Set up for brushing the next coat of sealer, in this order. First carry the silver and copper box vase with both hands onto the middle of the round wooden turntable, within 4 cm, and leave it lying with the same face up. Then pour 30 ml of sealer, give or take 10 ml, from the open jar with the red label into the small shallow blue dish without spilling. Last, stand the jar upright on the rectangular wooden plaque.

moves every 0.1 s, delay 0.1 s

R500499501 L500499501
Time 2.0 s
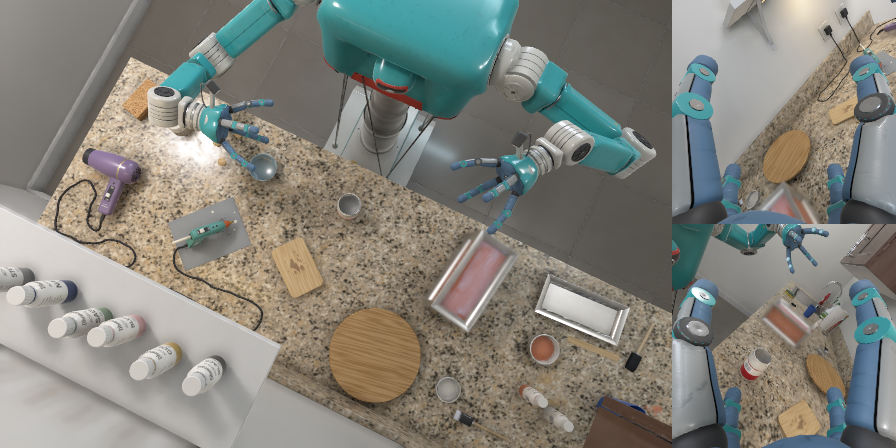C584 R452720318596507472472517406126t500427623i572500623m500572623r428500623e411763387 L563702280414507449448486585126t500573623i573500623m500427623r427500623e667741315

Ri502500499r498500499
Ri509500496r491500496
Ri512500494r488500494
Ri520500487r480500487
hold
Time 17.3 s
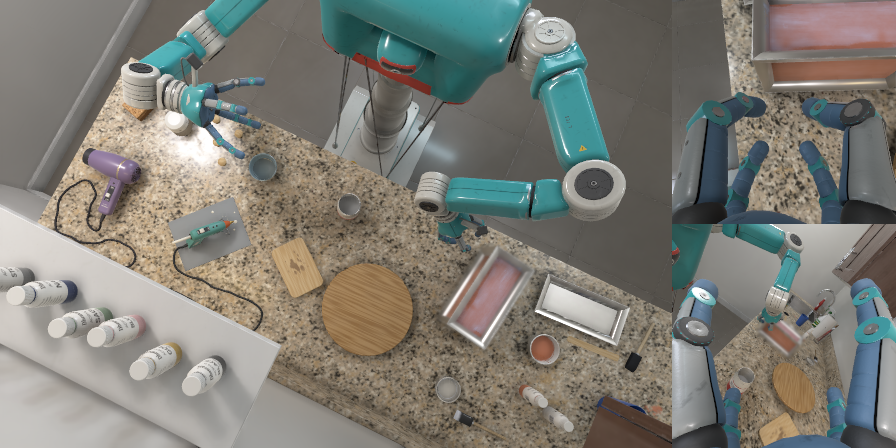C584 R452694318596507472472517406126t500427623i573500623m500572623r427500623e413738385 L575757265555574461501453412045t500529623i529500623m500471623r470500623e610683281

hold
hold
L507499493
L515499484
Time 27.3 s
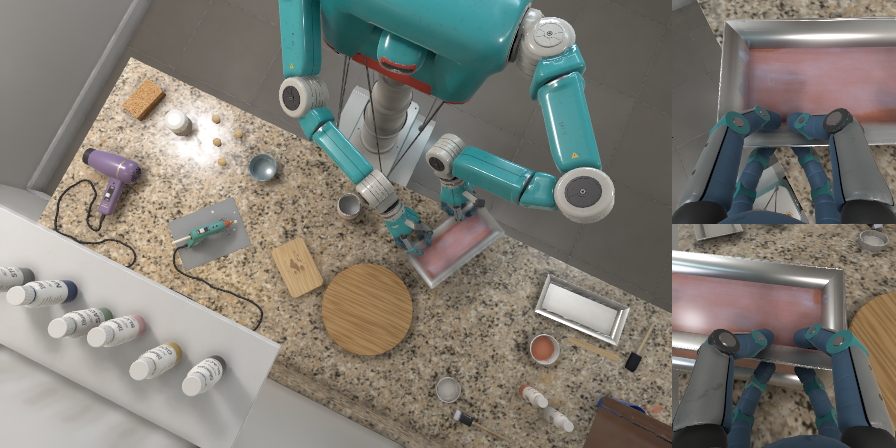C584 R548768261560555441423559477030t500479623i520500623m500523623r480500623e474743351 L577767281540574446474453416015t500513621i512500622m500484621r485500622e610690280

Ri495500500m500495500r505500500 Li468498475m498533473r534498473
R501499501i499500500m500495500r505500500 Li468498475m498533473r534498473
Rm500494500r506500500 Li468498476m498533474r534498473
Ri500500499m500494499r500500499 Li468498476m498533474r534498473
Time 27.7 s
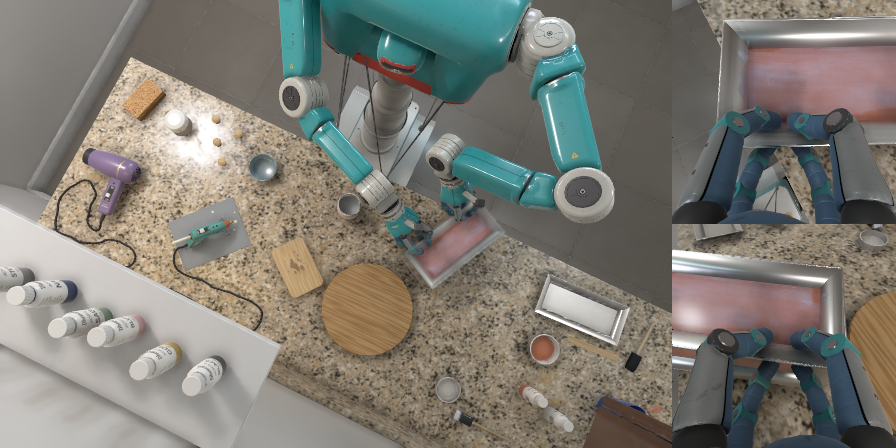C584 R548768261560555441423559477027t500479624i517500624m500519624r485500624e474743351 L577767281540574446474453416015t500513621i512500622m500484621r485500622e610690280

Rt500507497i490500495m500492496r508500495 Li468498475m498533474r534498473
Rt500518492i474500486m500479487r522500486 Li468498475m498533474r534498473
Rt500526484i464500473m500468475r533500475 Li468498475m498533474r534498473
Rt500527483i463500470m500466473r534500473 Li468498475m498533474r534498473
Rm500468475r533500473 Lt499480487i468498475m498533474r534498473
Li468498475m498533474r534498473
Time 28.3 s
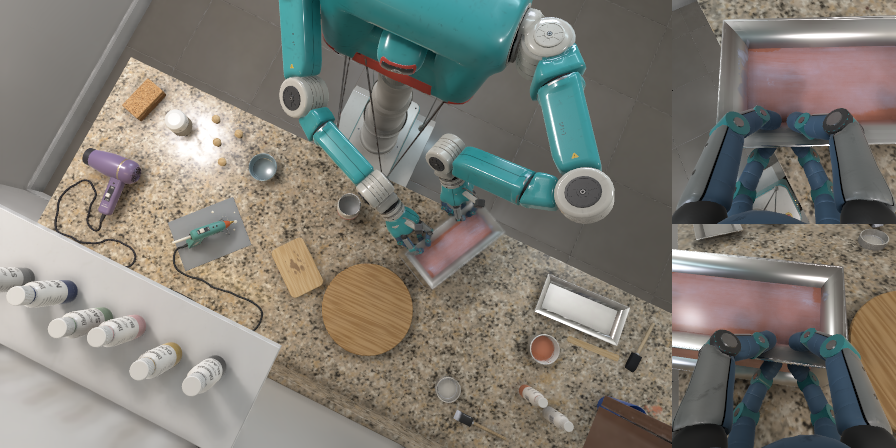C584 R548768261560555442423559477018t500482622i515500623m500514621r489500622e475743351 L577767281540574446474453416015t500513621i512500622m500485621r485500622e610690280

Li468498475m498533474r534498473
R500498501499500500500 Li468498475m498533474r534498473
R500495501 L500496501i468498475m498533474r534498473
R500490501 L500491501i468498475m498533474r534498473
R501484501 L500484501i468498475m498533473r534498473
R501478501 L501479501i468498475m498533474r534498473
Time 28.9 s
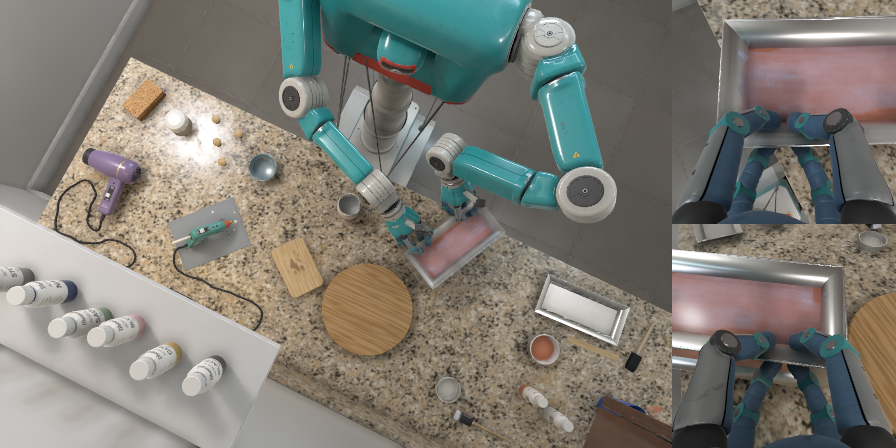C584 R548767261559555441423559477018t500482622i515500623m500514621r489500622e474742350 L577766281540574446474453416015t500513621i512500622m500485621r485500622e610689280

R500472501e494489494 L500472501500501500500i468498475m498533474r534498473e504476505
R499466501499501500500e492487493 L499467500i468498475m498533474r534498473e502466508
R490469497499504500500 L492470493500504500500i468498476m498533474r534498473e502470508
R476479491499509500500 L482480481500510500500i468498476m498533474r534498473e501483505
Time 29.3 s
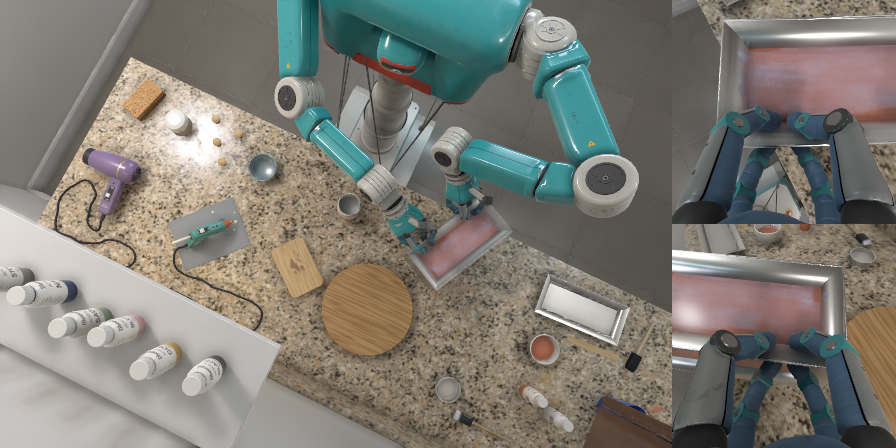C584 R548755260559555440422559478018t500482622i515500623m500514621r488500622e472738348 L577753280539574446473453416015t500513621i512500622m500485621r485500622e612679282

R466489485499514500500m501469476r533499473 L475490470500514500500i468498475m498533473r534498473e499493502
R463496483499516499500 L471496465500516500500i468498475m498533473r534498473e496498501
R463498483499516499500 L470498465500517500500i468498475m498533473r534498473e498503499
R465498484499516500500 L471498466500517500500i468498475m498533474r534498473e499507498
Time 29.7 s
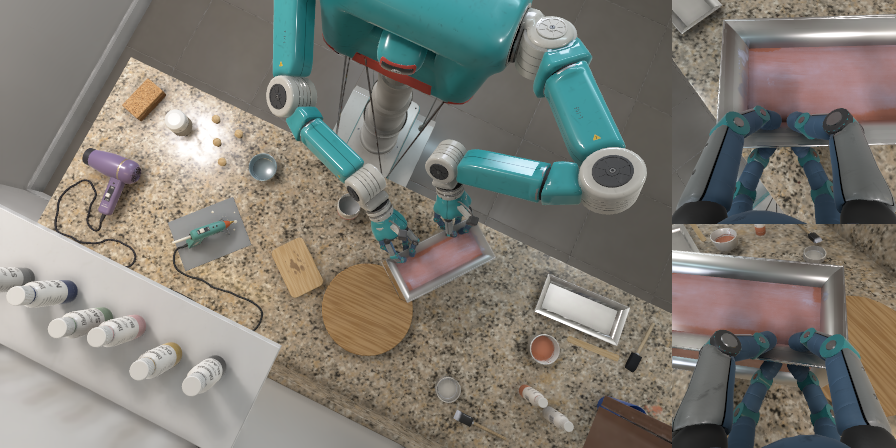C584 R533751253545555430420559494018t500482622i515500623m500514621r488500622e468737348 L565750267527574439456453423015t500513621i512500622m500485621r485500622e612674283

R467498484499516500500t500525483i464499470m501469477r533499473 L471498465500517500500i468498475m498533474r534498473
R468498484499516500500e503503501 L471499465500516500500i468498475m498533473r534498473
R468498484499515500500e508504501 L470498466499516500500i468498475m498533473r534498473
R470498484499515500500e512504501 L470498466499516501500i468497475m498533473r534498473
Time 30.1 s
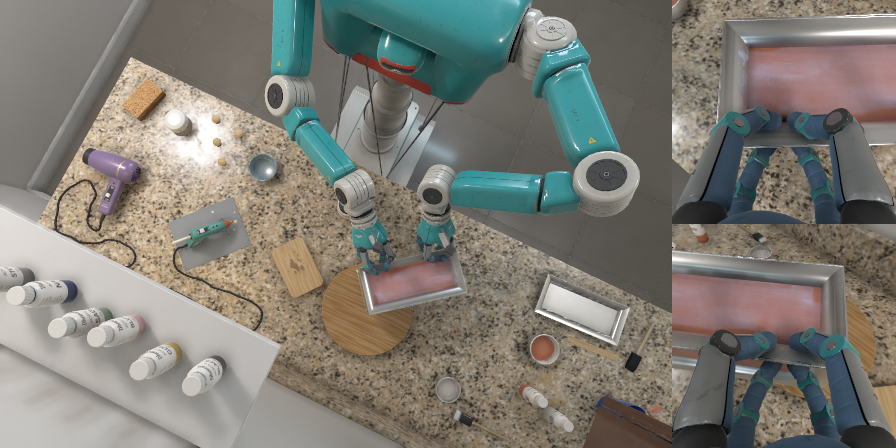C584 R518751246527555421421559514018t500482622i515500623m500513621r488500622e466738348 L552750251512574434439453436015t500513621i512500622m500484621r485500622e611677283

R472498484500515500500e513500499 L472499466500515501500i468497475m498533473r534498473
R474498485500514500500 L473499468500515500500i468497475m498533473r534498473
R477498485499512500500 L475498470500513500500i468497475m498533473r534498473
R479498487499511500500i464499470m501469478r533499473 L476498473500512500500i468497475m498533473r534498473
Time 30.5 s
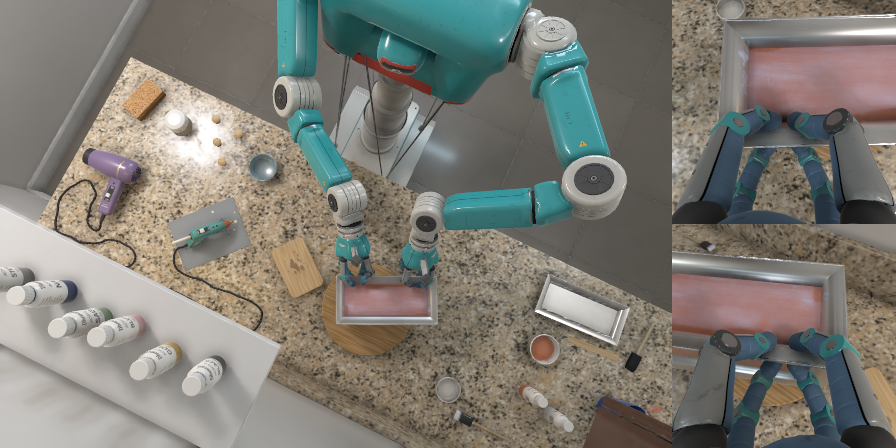C584 R505751238510555417426559531018t500482622i515500623m500513621r488500622e471737348 L540751236497574433427453451015t500513621i512500622m500485621r485500622e607679281

R485503490499509501500i464499470m501469478r533499473 L482504479500509500500i468497475m498533473r534498473
R492512494499506501500i464499470m501469478r533499473 L489512487499506500500i468497475m498533473r534498473
R497517497i464499470m501469478r533499473e502500500 L494517494499504500500i468497475m498533473r534498473
R499517500i464499470m501469478r533499473e499503501 L497517499i468497475m498533473r534498473
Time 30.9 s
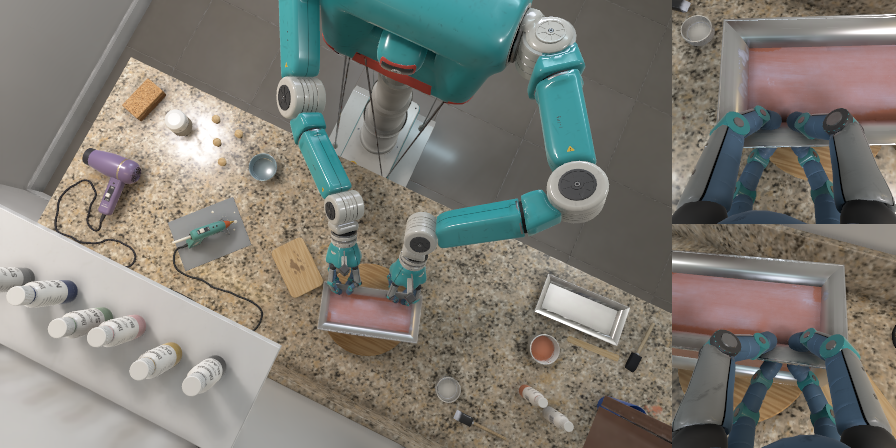C584 R498755234500555416430559539018t500482622i515500623m500513621r488500622e473734346 L533754228490574434422453459015t500513621i512500622m500485621r485500622e603683280

R501513501499500500500i464499470m501469478r533499473e500503501 L499513501i468497475m498533473r534497473
R502510502i464499470m501469478r533499473e500503501 L500511502i468497475m498533473r534497473
R503505502i464499470m501470478r533499473e499501500 L501506502i468497475m498533473r534497473
R502501501i464499470m501470478r533499473 Li468497475m498533473r534497473
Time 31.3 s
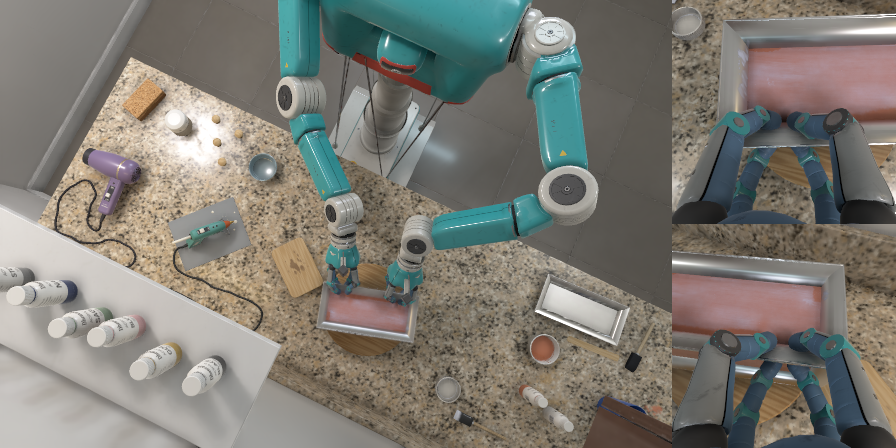C584 R498761234499555416430559540018t500483622i515500623m500513621r488500622e473735346 L533761227489574434421453460015t500513621i512500622m500485621r485500622e601687279

Ri464499470m501470478r533499473 Li468497475m498533473r534497473
Ri464499469m501470478r533499473 Li468497475m498533473r534497473
Ri464499469m502470478r533499473 Li468497476m498533474r534497473
Ri464499469m502470478r533498473 L501498501i468497476m498533474r534497473
Ri464499469m502470478r533498473 Li468497475m498533473r534497473
Ri464498469m502470478r533498473 Li468497475m498533473r534497473
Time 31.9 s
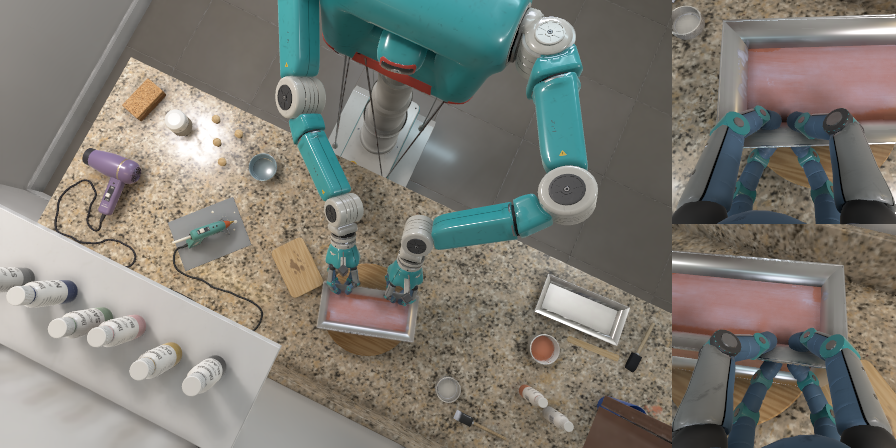C584 R498762234499555416430560540018t500482622i515500623m500513621r488500622e473735346 L533761227489574434421453460015t500513621i512500622m500485621r485500622e601688279

Ri464498469m502470478r533498473 Li468497475m498533473r534497473
Ri464498469m502470478r533498473 Li468497475m498533473r534497473
Ri464498469m502470478r533498473 Li468497475m498533473r534497473
Ri464498469m502470478r533498473 Li468497475m498533473r534497473
Ri463498469m502470478r533498473 Li468497475m498533473r534497473
Ri463498469m502470479r533498474 Li468497475m498533473r534497473
Rt500513493i479499487m501483491r519499489 Lt500489494i482498490m499519489r520498489
Rt500499500i499500500m500499500r501500500 Lt500501500i499500500m500501500r501500500
Rt500499500i501500500m500501500r499500500 Lt500501500i501500500m500499500r499500500
Rt500498500i502500500m500502500r497500500 Lt500502500i502500500m500498500r498500500
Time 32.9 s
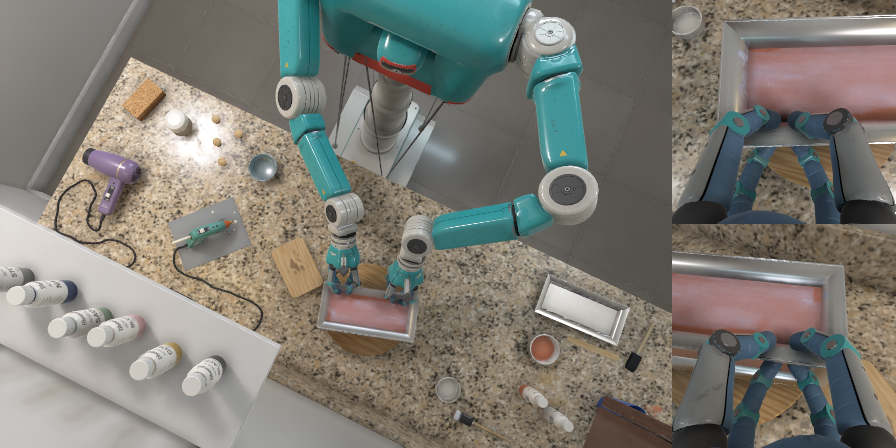C584 R498762234499555416430560539019t500482622i515500623m500514622r488500622e473735346 L533761227489574434421453460016t500514621i513500622m500484621r485500622e601688279

Rt500497499i503500499m500503499r497500499 Lt500503499i503500499m500498499r497500499
R500499501t500492500i510500499m500509500r488500500 Lt500508500i510500500m500492500r492500500
Rt500488500i514500499m500514500r483500500 Lt500514501i516500500m500487501r487500500
Rt500491501i510500500r486500501 Lm500488501r489500500
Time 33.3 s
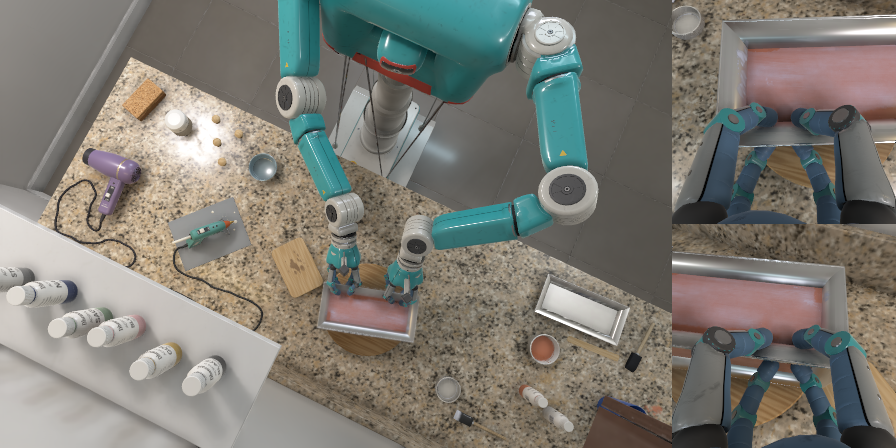C584 R498762234500554416430560539027t500478622i519500623m500518622r485500622e473735346 L533761228489574434421453460023t500518621i517500623m500481622r481500622e601688279

Rt500498501m500506501r493500501 Lt500506501i507500500m500495501r494500500
Ri501500500
R500496504t500502500 L501497503
R500491510e497512506 L501494506
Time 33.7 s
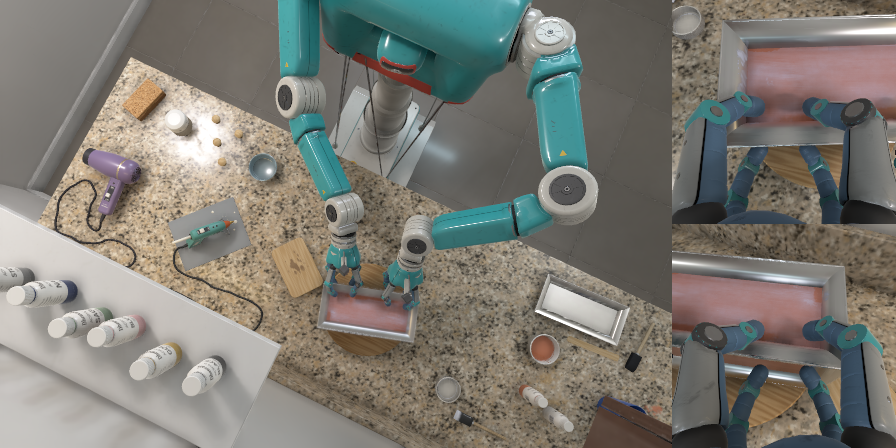C584 R498762234500554416430560539047t500469623i530500623m500530623r470500623e473735346 L533761228489574434421453460047t500530623i530500623m500470623r470500623e601688279

R500486517500499501500e497520511 L500490511t500498499i497500499m500504499r503500499
R500481525e498526515 L499489515t500494499i491500498m500509498r508500498
R496479531501496503500e496529518 L497491519t500499500i498500500m500503499r502500500
R491482537502492506500e487527519 L493496523499500500500t500502501i502500501m500497501r498500501
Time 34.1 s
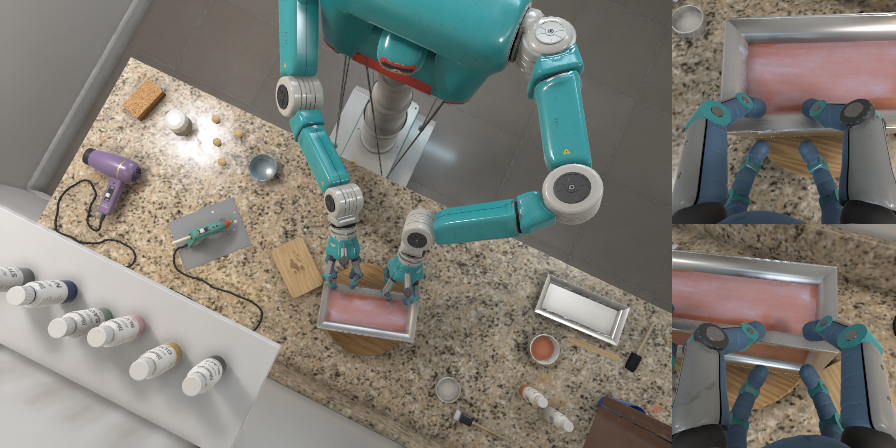C584 R498757240500555416429559538046t500470623i530500623m500530623r470500623e472742351 L533758231489574434421453460041t500527622i527500622m500473622r473500622e602685280

R487487539503489509500 L489499527498500501500
R487491537503486510500 L486501531498500501500r497500501
R489494535503485510500 L486505533498500500500
R490495535503485510500 L486510533498500500500
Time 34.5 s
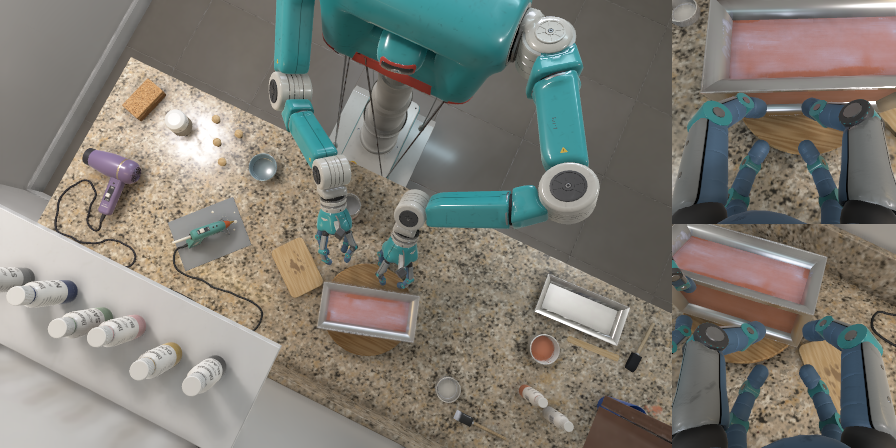C584 R493751256506558419418549529046t500470623i530500623m500529623r470500623e463752358 L528758242488572432422451462044t500529623i529500623m500471623r472500623e599685280

R491496534503486510500 L487518528
R493496534503486510500 L491528519499500500500e479518500
R497497533504486510500e475500511 L496534509
R500498532504486510500 L499534502
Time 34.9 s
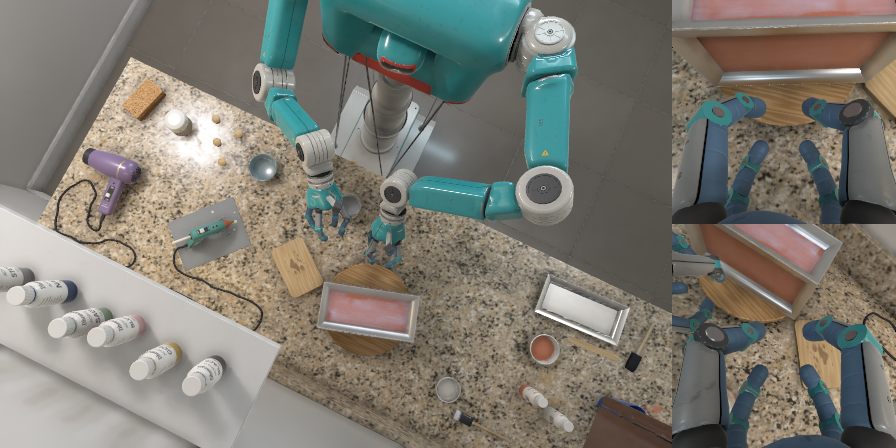C584 R490750271514563424407535511046t500470623i530500623m500529623r470500623e452755364 L523766254488571431422451463045t500529623i529500623m500471623r471500623e591691279

R502499531503486510500 L500532499
R505500532503485510500 L500530498
R506500531504486510500 L499525495
R507500530504486510500e482491503 L499521492
